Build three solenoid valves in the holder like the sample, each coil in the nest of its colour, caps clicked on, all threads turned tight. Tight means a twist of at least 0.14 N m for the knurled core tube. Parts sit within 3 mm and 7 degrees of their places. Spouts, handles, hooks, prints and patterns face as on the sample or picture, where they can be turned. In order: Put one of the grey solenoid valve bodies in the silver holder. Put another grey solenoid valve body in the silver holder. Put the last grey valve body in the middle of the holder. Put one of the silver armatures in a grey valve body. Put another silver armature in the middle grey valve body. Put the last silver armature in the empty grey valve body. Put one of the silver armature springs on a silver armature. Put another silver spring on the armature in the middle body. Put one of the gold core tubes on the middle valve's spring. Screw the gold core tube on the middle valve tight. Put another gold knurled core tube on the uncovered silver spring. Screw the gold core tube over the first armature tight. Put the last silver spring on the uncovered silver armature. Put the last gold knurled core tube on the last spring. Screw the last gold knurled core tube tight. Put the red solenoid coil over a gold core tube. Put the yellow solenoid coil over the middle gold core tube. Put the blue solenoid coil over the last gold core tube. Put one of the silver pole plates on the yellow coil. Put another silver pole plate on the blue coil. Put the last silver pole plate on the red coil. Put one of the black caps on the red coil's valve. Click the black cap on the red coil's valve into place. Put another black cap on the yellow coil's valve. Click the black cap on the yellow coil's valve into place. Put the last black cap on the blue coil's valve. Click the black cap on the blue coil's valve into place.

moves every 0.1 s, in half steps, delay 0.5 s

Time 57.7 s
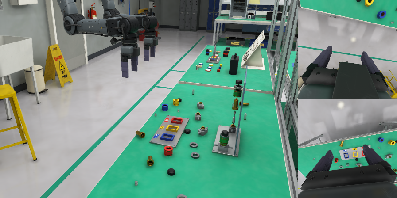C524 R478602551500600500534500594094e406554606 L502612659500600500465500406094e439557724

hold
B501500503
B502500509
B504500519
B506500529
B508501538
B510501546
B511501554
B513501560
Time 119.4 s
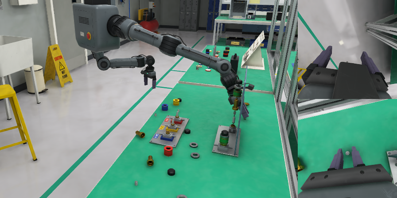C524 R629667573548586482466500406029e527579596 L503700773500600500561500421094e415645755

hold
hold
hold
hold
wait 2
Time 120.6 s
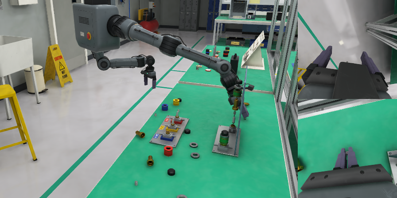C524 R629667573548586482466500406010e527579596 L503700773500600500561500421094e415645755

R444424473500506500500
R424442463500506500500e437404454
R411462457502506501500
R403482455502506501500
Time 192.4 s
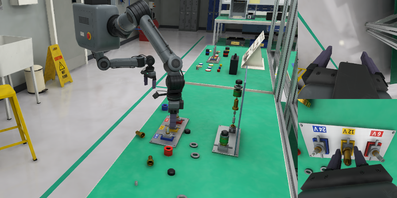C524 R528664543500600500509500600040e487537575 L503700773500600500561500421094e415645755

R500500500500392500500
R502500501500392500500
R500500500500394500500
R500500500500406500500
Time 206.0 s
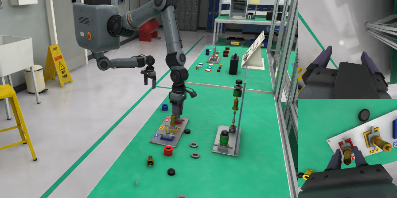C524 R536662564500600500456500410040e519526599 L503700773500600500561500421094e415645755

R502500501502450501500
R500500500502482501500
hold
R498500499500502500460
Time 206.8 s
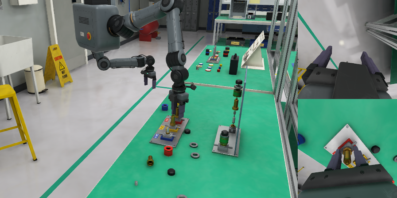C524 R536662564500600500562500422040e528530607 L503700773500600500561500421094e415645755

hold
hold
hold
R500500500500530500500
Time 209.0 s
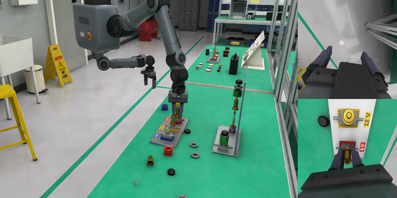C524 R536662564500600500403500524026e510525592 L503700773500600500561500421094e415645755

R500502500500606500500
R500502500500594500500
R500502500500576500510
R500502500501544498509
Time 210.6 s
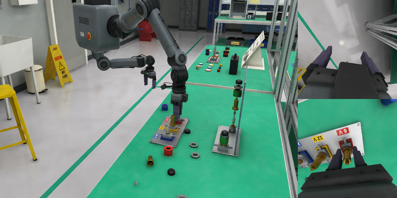C524 R536663564500600500536500593035e498529583 L503700773500600500561500421094e415645755

R500500500500392500500
R500500500500392500500
R500500500500392500500
R500500500500392500500
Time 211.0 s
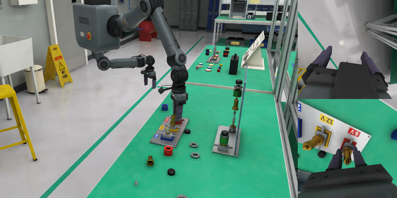C524 R536663564500600500466500594035e504527587 L503700773500600500561500421094e415645755

R500500500500392500500e529500525
R500500500500392500500
R500500500500392500500
R500500500500392500500
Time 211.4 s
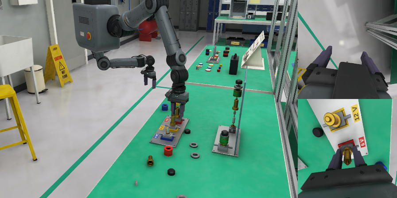C524 R536663564500600500408500539035e509526591 L503700773500600500561500421094e415645755

R500500500500392500500
R500500500500392500500
R500500500501392498500e528510524
R500500500500392500500
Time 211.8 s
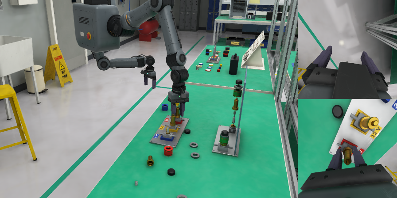C524 R536663564500600500409500459035e515526596 L503700773500600500561500421094e415645755

R501500498500392500500
R501500498500392500500
R500500500500392500500
R499500502500392500500
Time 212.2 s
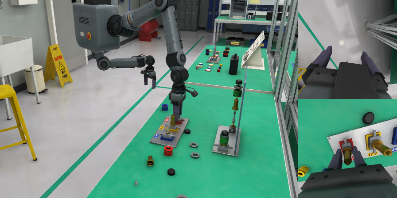C524 R536663564500600500469500405035e521527601 L503700773500600500561500421094e415645755

R500500500500392500500e525518525
R500500500502392501500
R500500500502396501500
R500500500500408500500
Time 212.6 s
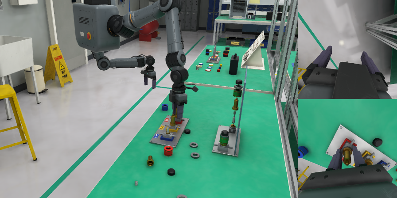C524 R536663563500600500548500413035e527529606 L503700773500600500561500421094e415645755

R500500500500426500500
R500500500500458500500
hold
hold
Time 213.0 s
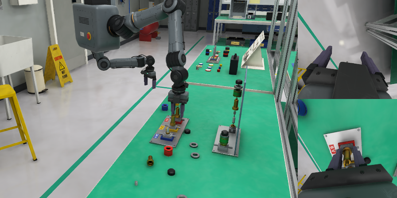C524 R536663564500600500597500476035e532533611 L503700773500600500561500421094e415645755

R500500500500500500465
hold
hold
hold
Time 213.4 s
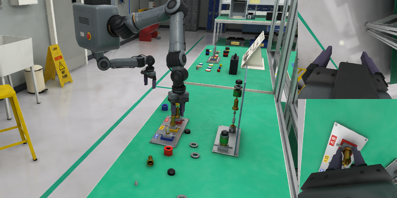C524 R536663564500600500596500530035e535536614 L503700773500600500561500421094e415645755

hold
hold
hold
hold
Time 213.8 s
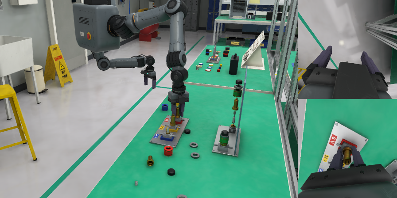C524 R536663563500600500595500530027e535536614 L503700773500600500561500421094e415645755

R500500500500528500500
R500500500500558500500
R500500500500582500500e488490485
R500500500500598500500
R500500500500606500500
R500500500501606498500
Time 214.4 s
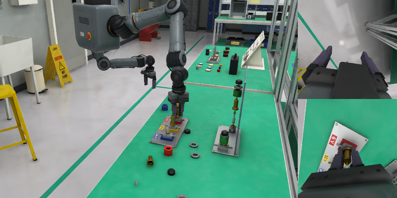C524 R536663563500600500596500528027e535536614 L503700773500600500561500421094e415645755

R500500500501608498500
R502500501500608500500
R502500501500606500500
R502500501498606499500e480490483
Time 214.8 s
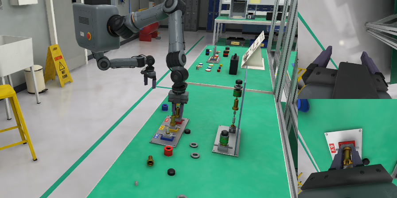C524 R536663563499600500593501463027e532533611 L503700773500600500561500421094e415645755

R502500501500608500500
R501500498500608500500
R501500498500606500500
R501500498500606500500
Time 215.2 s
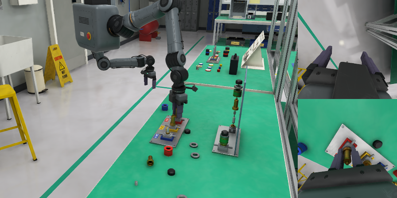C524 R536663564500600500537500407027e526529605 L503700773500600500561500421094e415645755

R502500501498606499500
R500500500498608499500e478496482
R501500498500608500500
R501500498500606500500
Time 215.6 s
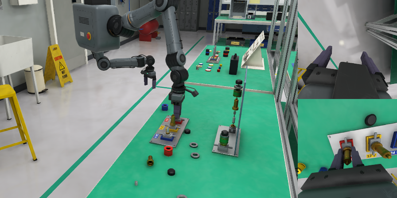C524 R536663564500600500457500410027e521527601 L503700773500600500561500421094e415645755

R501500498500606500500
R501500498500608500500
R501500498500608500500
R500500500500606500500
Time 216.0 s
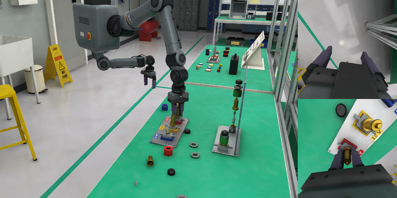C524 R536663564500600500405500469027e515526596 L503700773500600500561500421094e415645755

R500500500500606500500
R500500500500608500500e479502485
R500500500500608500500
R500500500500604500500
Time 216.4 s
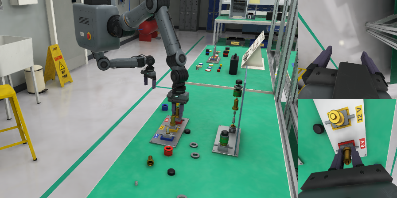C524 R536663564500600500412500548027e509526591 L503700773500600500561500421094e415645755

R500500500500588500500
R500500500500568500510
R500500500500540500509
hold
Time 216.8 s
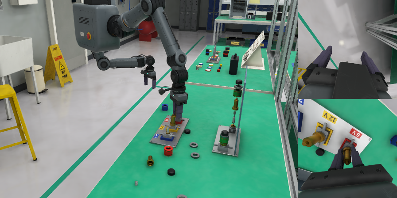C524 R536663564500600500475500597027e504527587 L503700773500600500561500421094e415645755

hold
hold
hold
R500500500500494500500
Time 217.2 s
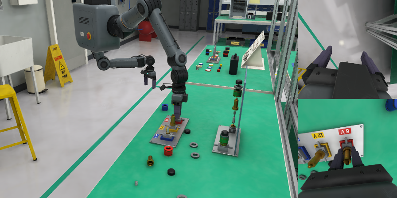C524 R536663564500600500534500594027e499528583 L503700773500600500561500421094e415645755

R500500500500472500500
R500500500500446500500
R500500500500420500500
R500500500500402500500
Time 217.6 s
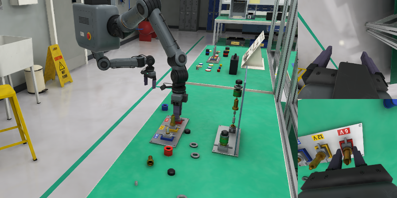C524 R536663564500600500536500593036e499529583 L503700773500600500561500421094e415645755

R502500501500394500500
R502500501500392500500
R500500500500394500500
R500500500500394500500e530496523
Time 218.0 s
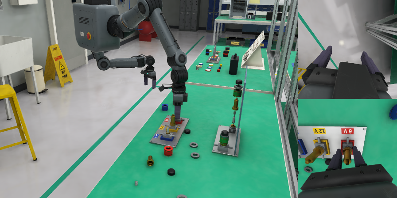C524 R536663563500600500508500600036e500528584 L503700773500600500561500421094e415645755

R500500500500394500500
R500500500500392500500
R500500500500392500500
R500500500500394500500
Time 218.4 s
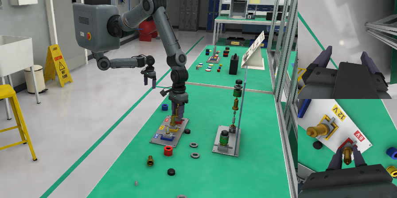C524 R536663564500600500434500575036e505526588 L503700773500600500561500421094e415645755

R500498500500394500500
R498498499500394500500
R500500500500392500500
R500502500500392500500e529508525
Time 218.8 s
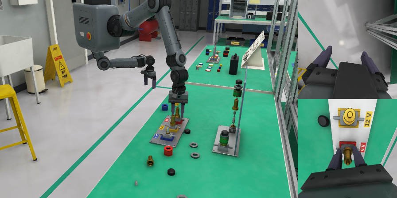C524 R536663563500600500400500503036e512526593 L503700773500600500561500421094e415645755

R500500500500394500500
R500500500500394500500
R500500500500392500500
R500500500500392500500
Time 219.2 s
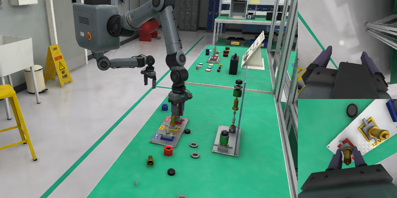C524 R536663564500600500429500429036e517526597 L503700773500600500561500421094e415645755

R501500498500394500500
R501500498500394500500e526516523
R500500500500394500500
R499500502500394500500
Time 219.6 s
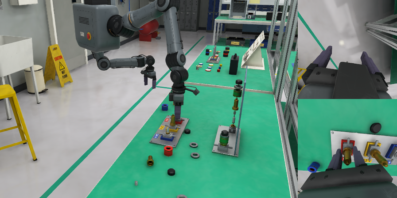C524 R536663564500600500503500400036e523528602 L503700773500600500561500421094e415645755

R499500502500392500500
R500500500500396500500
R500500500502412501500e519520519
R500500500502432501500
